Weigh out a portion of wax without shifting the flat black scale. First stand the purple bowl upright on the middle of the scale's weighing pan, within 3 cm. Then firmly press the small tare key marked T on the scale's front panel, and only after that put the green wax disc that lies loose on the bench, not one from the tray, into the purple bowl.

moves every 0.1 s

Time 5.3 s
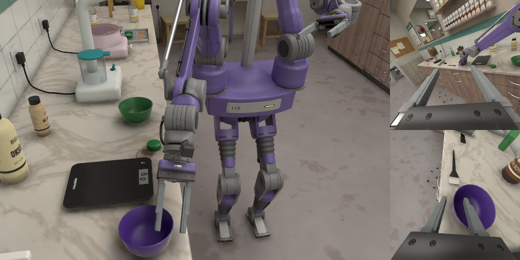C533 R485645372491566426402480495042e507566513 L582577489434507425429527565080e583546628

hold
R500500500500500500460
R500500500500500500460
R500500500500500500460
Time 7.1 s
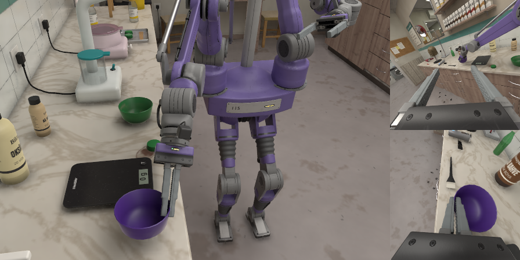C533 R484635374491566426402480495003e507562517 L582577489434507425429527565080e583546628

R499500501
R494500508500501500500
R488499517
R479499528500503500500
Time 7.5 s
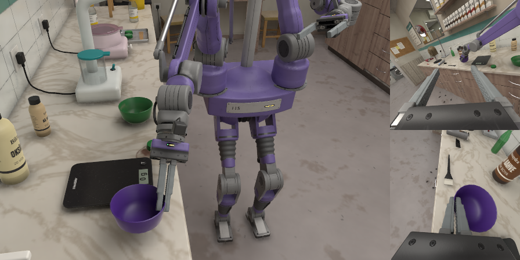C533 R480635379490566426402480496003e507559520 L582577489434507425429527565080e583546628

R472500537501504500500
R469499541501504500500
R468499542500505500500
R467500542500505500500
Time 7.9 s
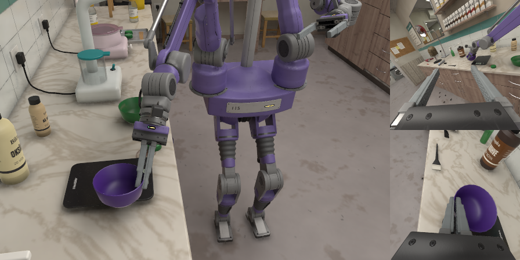C533 R466634397484566426402480503003e505551530 L582577489434507425429527565080e584546628

R467500542500504500500
R469501541501504500500
R472504538501504500500
R481510525500503500500
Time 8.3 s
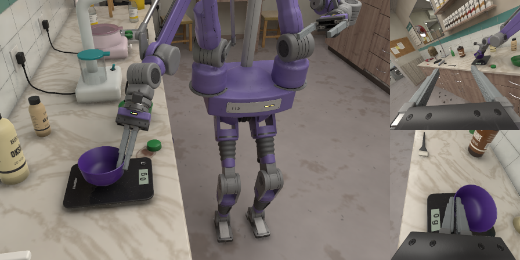C533 R452636414480566428402481509003e504546539 L582577489434507425429527565080e584546628

R491515511
R497514503
R500509500
R500504500
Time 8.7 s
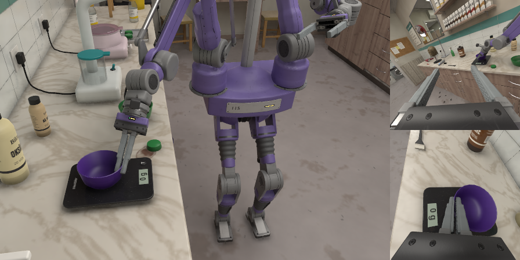C533 R451641416480566428402480509003e503547538 L582577489434507425429527565080e583546628

hold
hold
hold
R500501500500500500539
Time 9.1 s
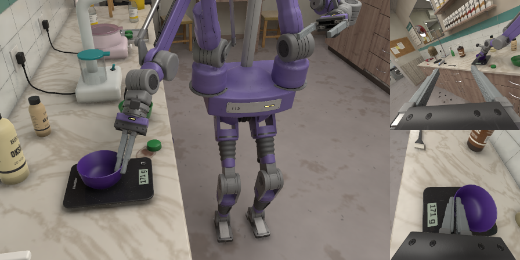C533 R451641416480566428402480509003e503547538 L582577489434507425429527565080e583546628

hold
hold
hold
R500500499
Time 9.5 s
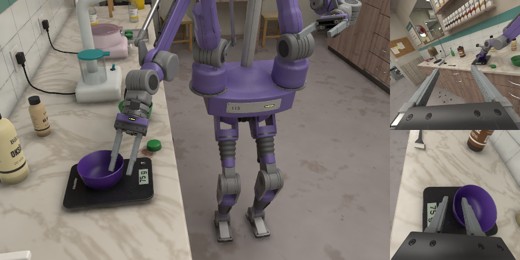C533 R451641416480566428402480509040e503547538 L582577489434507425429527565080e583546628

hold
hold
hold
R501496502
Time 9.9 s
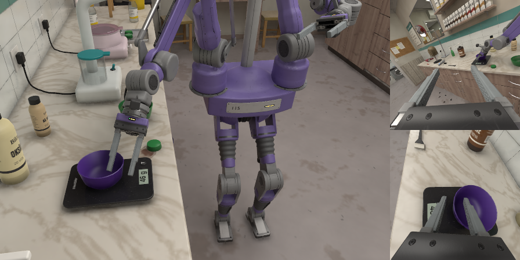C533 R451641416480566428402480509042e503547538 L582577489434507425429527565080e583546628

R502488505
R503479510
R505471517500501499500
R510476526500502496500
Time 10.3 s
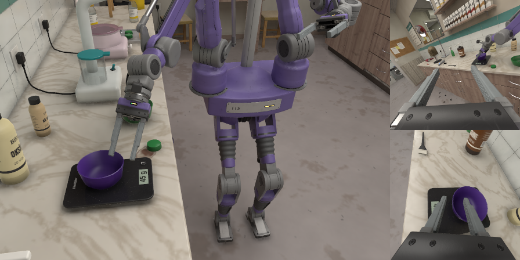C533 R453631422480567428402482510042e506543545 L582577489434507425429527565080e584546628

R516492536501503493500
R518504542501504492460
R519508543501504491460
R517507538501503492460
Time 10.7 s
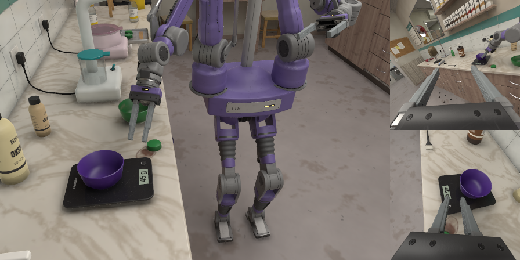C533 R461632440485570430401494516020e512538559 L582577489434507425429527565080e584546628

R514506529501502494500
R509504519501502495500
R505503511
R502501506501500499500
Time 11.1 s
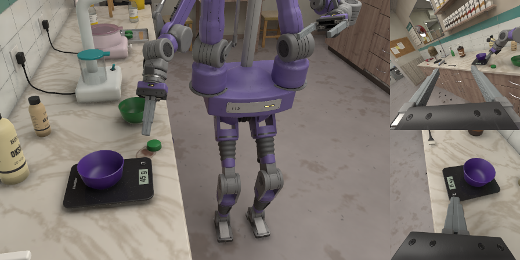C533 R464634448487572431402500518000e516537565 L582577489434507425429527565080e583546628

R501500502
hold
hold
hold
R498505494
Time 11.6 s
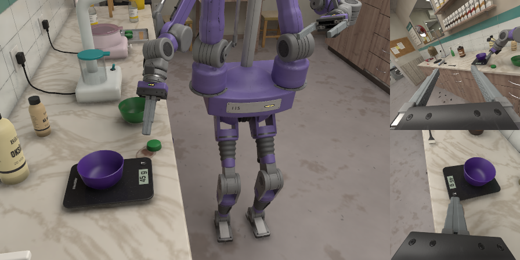C533 R464634448488572432402500518000e516536566 L582577489434507425429527565080e583546628

R497512486
R496519477
R494524473
R496523479
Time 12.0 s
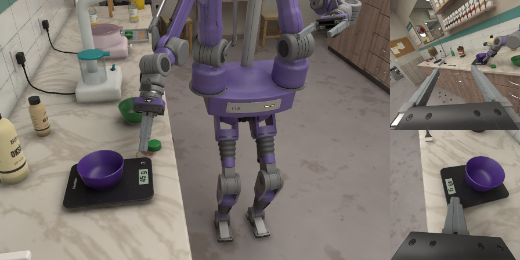C533 R462643438488572432402500518000e510539554 L582577489434507425429527565080e583546628

R498519488
R499513495
R499509498
R500507498
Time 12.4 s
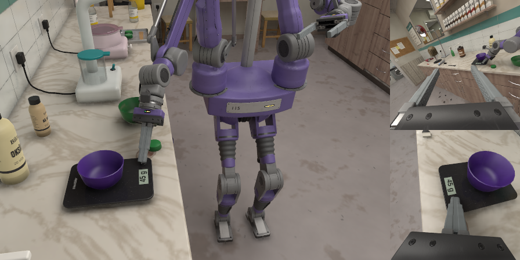C533 R462648435487572431402500518000e507542547 L582577489434507425429527565080e583546628

R500505498
R500503499
hold
hold
R500496501
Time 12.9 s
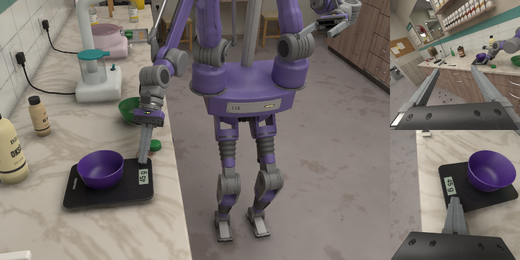C533 R462649435487571431402500518000e507542546 L582577489434507425429527565080e583546628

R501487504
R502476510
R504470519501501500540
R506476531502501499540
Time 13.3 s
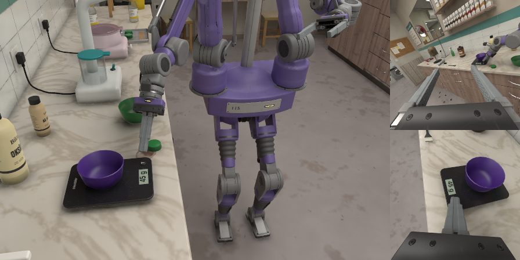C533 R463639440487572432402500518000e511539556 L582577489434507425429527565080e584546628

R508485540502501499540
R509491542503502499540
R509493541503502499539
R507495533502501500500
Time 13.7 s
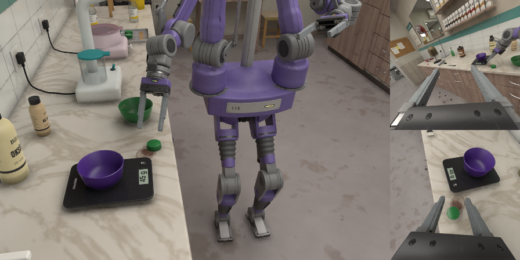C533 R466634458487575436402500520058e520536573 L582577489434507425429527565080e584546628

R505497524502500500500
R503498514
R502499507
R501500503
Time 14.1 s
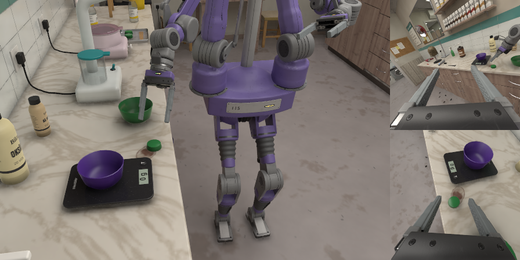C533 R468633465487576437402500520068e524536580 L582577489434507425429527565080e583546628

R500500501
hold
hold
R500508498
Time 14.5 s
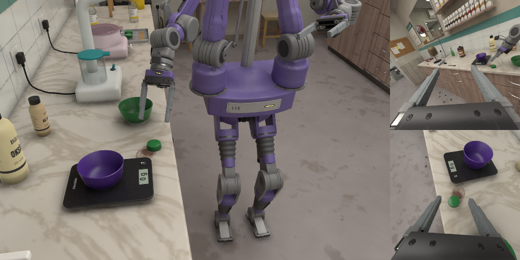C533 R468633466487576437402500521068e524536580 L582577489434507425429527565080e583546628

R499517496
R498525495
R498530494
R499526495
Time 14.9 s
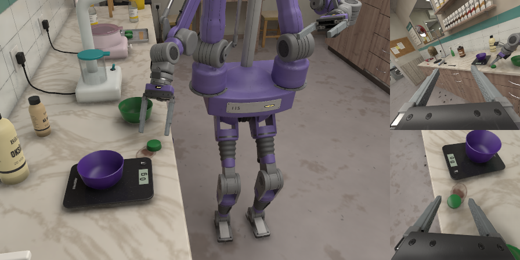C533 R467645463487576437402500520068e518536571 L582577489434507425429527565080e583546628

R499518496
R499514498501501500500
R500513498
R500510498
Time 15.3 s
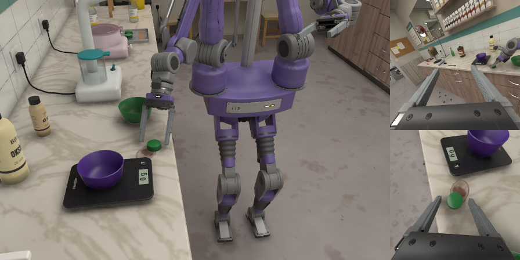C533 R467651462486577437402500521068e514537563 L582577489434507425429527565080e583546628

R499507498
R500504499
hold
hold
R500500500500500500460
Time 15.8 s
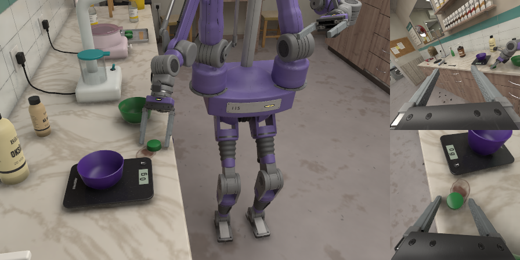C533 R467653462486577437402500521068e513537561 L582577489434507425429527565080e583546628

R500500500500500500460
R500500500500500500460
R500500500500500500460
R500500500500500500460
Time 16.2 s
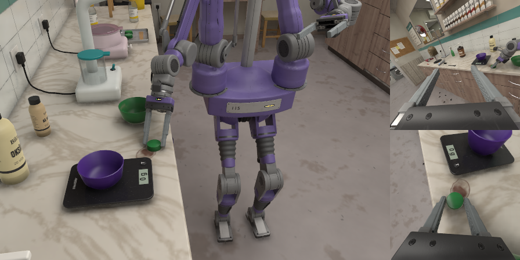C533 R467652462486577437402500521045e513537561 L582577489434507425429527565080e583546628

R500500500500500500490
R499499500500500500490
R499492499500500500490
R499485498
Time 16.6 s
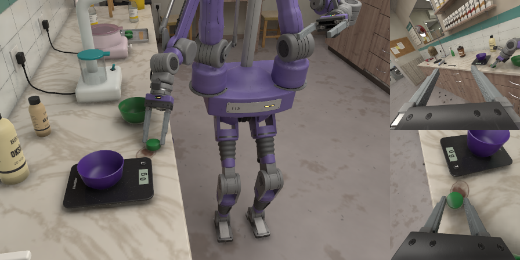C533 R467650461486577438402500521044e514537562 L582577489434507425429527565080e583546628

R499479498
R498477498
R498483498
R499491498
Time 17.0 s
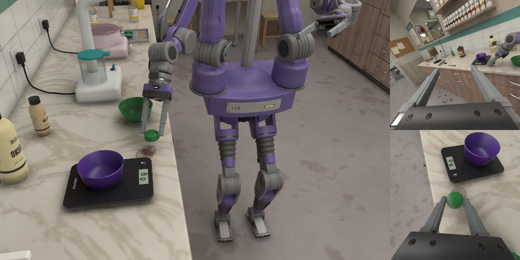C533 R466642461486577437402500521044e518536569 L582577489434507425429527565080e584546628

hold
R500499500
hold
hold
R497493495501500500500
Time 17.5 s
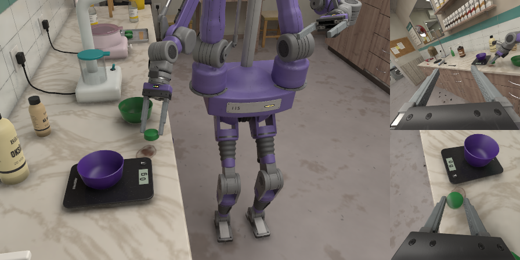C533 R466641460486577437402500521044e518536570 L582577489434507425429527565080e583546628

R493485489502500499500
R487479481504499499500
R480476473505499499500
R475480466506499499500
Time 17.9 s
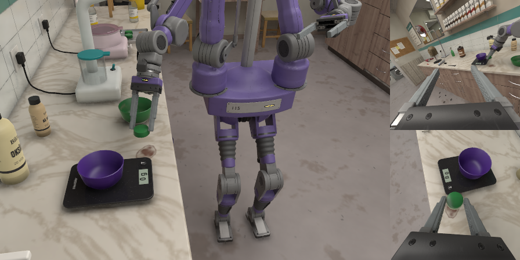C533 R459631450488581443402500520044e516536566 L582577489434507425429527565080e583546628

R473486462506499499500
R472493460506500499500
R472498459506500499500
R472501459506499499500
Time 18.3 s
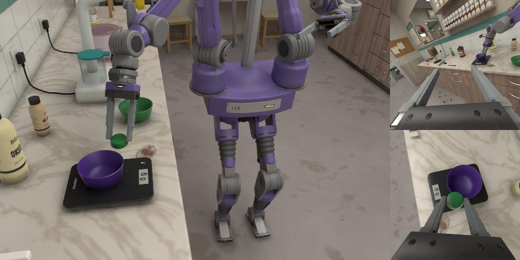C533 R447629432490587451402500519044e506541549 L582577489434507425429527565080e583546628

R473503461506499499500
R478510469504500499500
R485518479502500500500
R493525488501500500500
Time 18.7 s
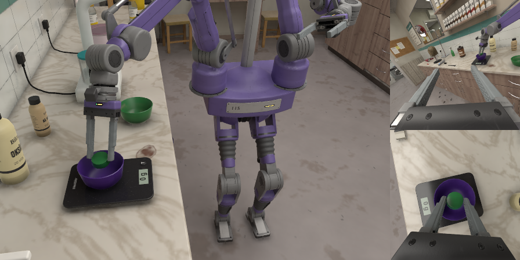C533 R439635420492590457402500518044e496551534 L582577489434507425429527565080e583546628

R498528495
R500523498
R500516499
R500511500
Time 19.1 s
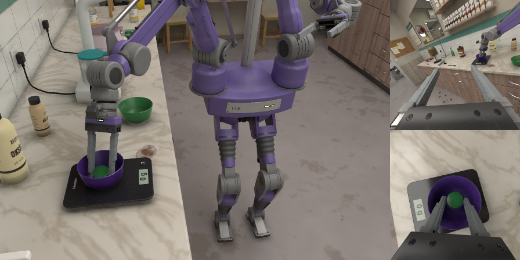C533 R438644419492590457402500519044e494554530 L582577489434507425429527565080e583546628

R500507500
R500503500
R500501500
hold
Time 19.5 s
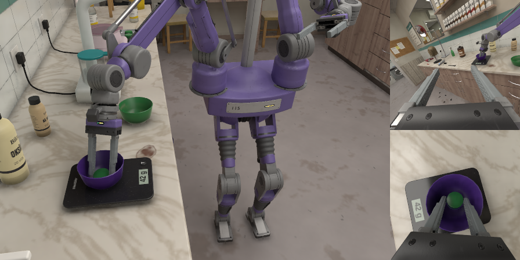C533 R438646419492590457402500519044e494554529 L582577489434507425429527565080e583546628

hold
R500500500500500500510
hold
hold
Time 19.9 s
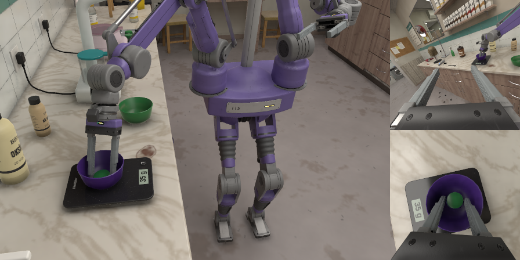C533 R438646419492590457402500519053e494554529 L582577489434507425429527565080e583546628

hold
R500496500
R501489502
R501478504
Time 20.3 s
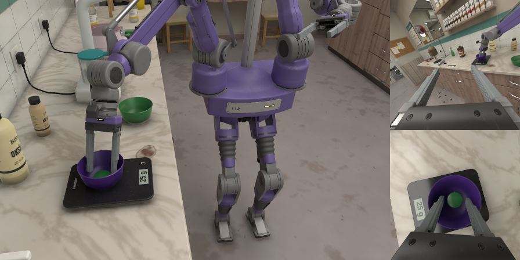C533 R439642419492590457402500519054e494554530 L582577489434507425429527565080e583546628

R501466505
R502460509498500500500
R503459515495500501500
R504462521491500502526
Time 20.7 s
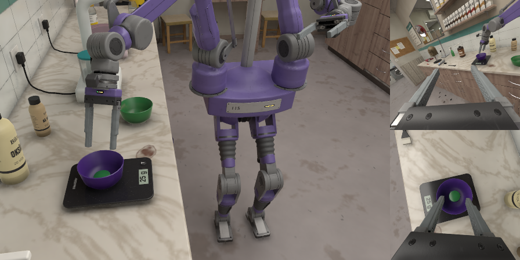C533 R440625425491587452402500519054e498547538 L582577489434507425429527565080e584546628

R505468525487500503500
R505476524487500503500
R503482519490500502500
R502489512493500501500
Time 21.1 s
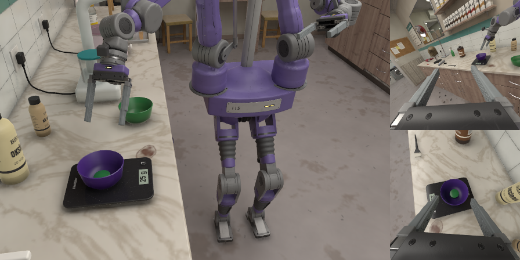C533 R441615434488577438402500519080e507540553 L582577489434507425429527565080e584546628

R501494507496500501500
R501497503498500500500
R501499501
hold
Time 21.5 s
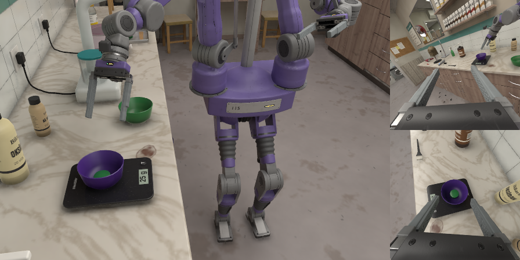C533 R442613436488576436402500519080e509539556 L582577489434507425429527565080e583546628

R500500500
hold
hold
hold
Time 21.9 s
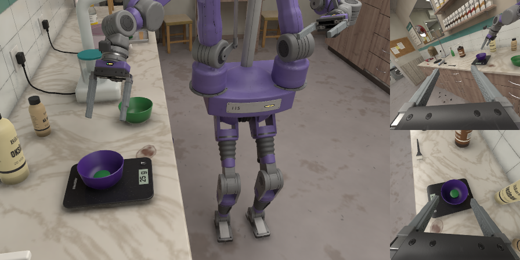C533 R442613436488576436402500519080e509539556 L582577489434507425429527565080e583546628

hold
hold
hold
hold
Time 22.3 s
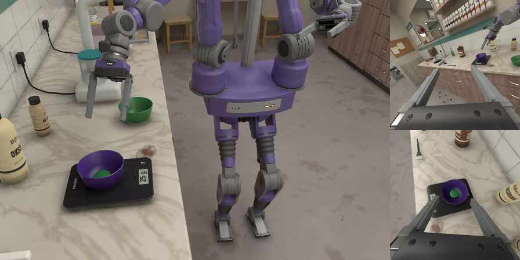C533 R442613436488576436402500519080e509539556 L582577489434507425429527565080e583546628

done
